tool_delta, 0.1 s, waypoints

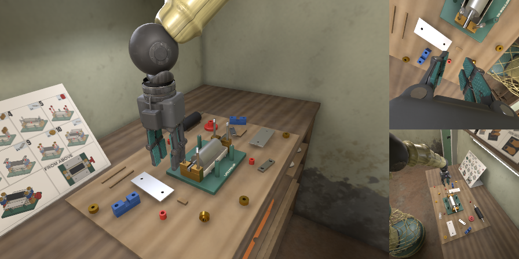R -76 300 424, 0 100 1, 92 0 -39, 36. Base. Camera 464, -3 48 87, 100 5 0

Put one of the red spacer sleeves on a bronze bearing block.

R475497515500499502500 B500500500
